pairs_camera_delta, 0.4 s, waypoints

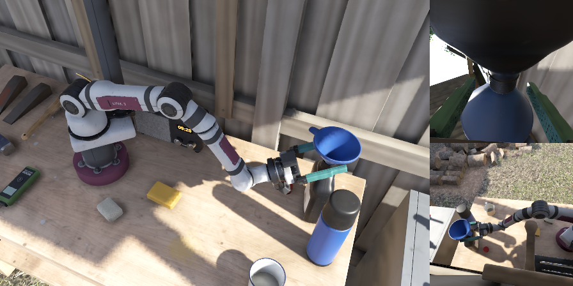R 306 30 932, 94 -26 -21, -6 -74 67, 80. Camera 954, 1 -67 -74

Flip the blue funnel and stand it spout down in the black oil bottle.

position x=-59 y=+12 z=+8 rotation rx=+0.0 ry=+0.0 rz=-0.1
